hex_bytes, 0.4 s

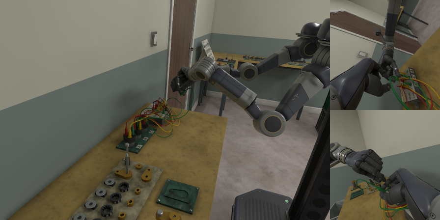R 101 339 995, 5 46 -89, -84 -46 -28, 0, tips 15 36 124, 16 57 125, 6 45 63, -10 43 56, -22 42 51. L 95 308 978, -48 79 38, -18 33 -93, 8, tips 15 -30 125, 16 -64 125, 7 -43 74, -10 -40 66, -21 -39 60. Base. Camera 1333, 2 40 91, 100 -6 0

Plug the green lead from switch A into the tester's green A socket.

800800800800800800FFF80080080080080080080080080080080080080080080092581381083A7B680BE96800800800800800800800800800800800800800800800800800800
